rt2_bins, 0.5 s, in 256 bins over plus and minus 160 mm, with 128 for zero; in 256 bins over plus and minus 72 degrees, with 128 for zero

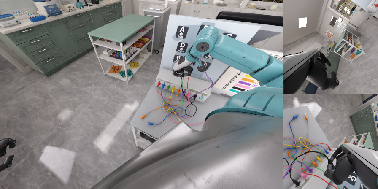R 336 -470 235, -17 -49 -85, 81 42 -41, 2, tips 18 35 106, 19 58 107, 7 45 62. L 429 338 182, 55 -6 -83, -71 50 -50, 13, tips 18 -27 107, 17 -67 108, 7 -43 74. Base. Head -33 52. Camera 117 -41 598, 51 -34 -79, -55 -84 0

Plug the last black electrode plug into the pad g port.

0 165 101 111 135 87 124 255 128 130 127 128 126 126 128 128 128 128 128 128 128 128 128 222 128 128 128 128 128 128 128 128 128 128 128 128 128 128
